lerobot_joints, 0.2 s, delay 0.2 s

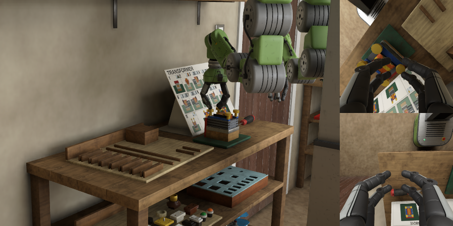R joints 51 -22 83 53 62 -150 -78, 332 -504 135, 0 0 -100, 0 100 0, 22, tips 18 -19 147, 18 19 147, -18 19 147, -18 -19 146. L joints -42 0 79 29 53 -138 -43, 431 -123 148, 0 0 -100, 74 67 0, 23, tips 19 19 146, 18 -19 146, -18 -19 147, -18 19 147. Torso joints 768. Base. Camera -513 1476 536, 57 -79 -22, -81 -59 2
{"right_j1.pos": 50.6, "right_j2.pos": -22.2, "right_j3.pos": 83.1, "right_j4.pos": 52.9, "right_j5.pos": 62.0, "right_j6.pos": -150.3, "right_j7.pos": -78.4, "right_grip.pos": 18, "right_thumb_x.pos": 18.3, "right_thumb_y.pos": -19.1, "right_thumb_z.pos": 146.7, "right_index_x.pos": 18.4, "right_index_y.pos": 19.2, "right_index_z.pos": 146.5, "right_middle_x.pos": -18.4, "right_middle_y.pos": 19.0, "right_middle_z.pos": 146.9, "right_ring_x.pos": -18.4, "right_ring_y.pos": -18.8, "right_ring_z.pos": 146.4, "left_j1.pos": -42.3, "left_j2.pos": -0.1, "left_j3.pos": 79.0, "left_j4.pos": 29.4, "left_j5.pos": 53.1, "left_j6.pos": -138.5, "left_j7.pos": -42.9, "left_grip.pos": 18, "left_thumb_x.pos": 18.8, "left_thumb_y.pos": 19.3, "left_thumb_z.pos": 146.2, "left_index_x.pos": 18.4, "left_index_y.pos": -19.5, "left_index_z.pos": 146.2, "left_middle_x.pos": -18.4, "left_middle_y.pos": -19.3, "left_middle_z.pos": 146.6, "left_ring_x.pos": -18.4, "left_ring_y.pos": 19.3, "left_ring_z.pos": 146.6, "t1.pos": 767.7, "forward.pos": 0.0, "left.pos": 0.0, "turn_left.pos": 0.0}

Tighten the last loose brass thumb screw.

{"right_j1.pos": 50.6, "right_j2.pos": -22.2, "right_j3.pos": 83.3, "right_j4.pos": 52.7, "right_j5.pos": 62.1, "right_j6.pos": -150.4, "right_j7.pos": -78.3, "right_grip.pos": 18, "right_thumb_x.pos": 18.3, "right_thumb_y.pos": -19.9, "right_thumb_z.pos": 146.3, "right_index_x.pos": 18.4, "right_index_y.pos": 19.5, "right_index_z.pos": 146.6, "right_middle_x.pos": -18.4, "right_middle_y.pos": 19.1, "right_middle_z.pos": 146.6, "right_ring_x.pos": -18.4, "right_ring_y.pos": -18.9, "right_ring_z.pos": 147.0, "left_j1.pos": -42.2, "left_j2.pos": -1.2, "left_j3.pos": 86.6, "left_j4.pos": 19.2, "left_j5.pos": 48.3, "left_j6.pos": -131.8, "left_j7.pos": 5.6, "left_grip.pos": 18, "left_thumb_x.pos": 18.8, "left_thumb_y.pos": 19.4, "left_thumb_z.pos": 146.2, "left_index_x.pos": 18.4, "left_index_y.pos": -19.4, "left_index_z.pos": 146.1, "left_middle_x.pos": -18.4, "left_middle_y.pos": -19.3, "left_middle_z.pos": 146.3, "left_ring_x.pos": -18.4, "left_ring_y.pos": 19.3, "left_ring_z.pos": 146.5, "t1.pos": 766.6, "forward.pos": 0.0, "left.pos": -0.1, "turn_left.pos": 0.0}
